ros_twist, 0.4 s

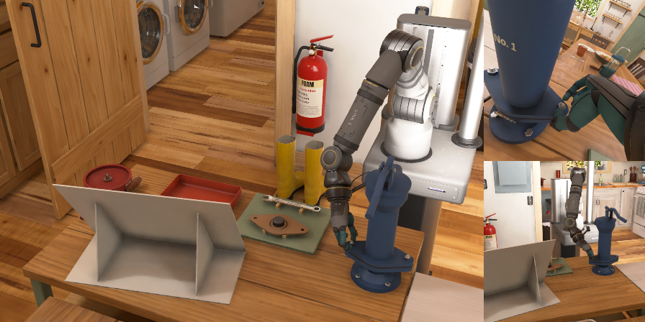R 514 -40 76, 7 40 -91, 100 -5 5, 12, tips 15 20 90, 15 53 92, 6 37 54. Base. Camera 1649 198 1035, -77 -36 -53, -41 91 -2

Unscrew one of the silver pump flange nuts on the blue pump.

twist: {linear: {x: 0.000, y: 0.002, z: -0.002}, angular: {x: 0.34, y: -0.01, z: -1.10}}
gripper: {position: 0.003}
thumb: {thumb_x: -0.003, thumb_y: 0.011, thumb_z: 0.000}
index: {index_x: 0.002, index_y: -0.014, index_z: 0.000}
middle: {middle_x: 0.000, middle_y: 0.000, middle_z: 0.016}
cmd_vel: {linear: {x: 0.000, y: 0.000}, angular: {z: 0.000}}
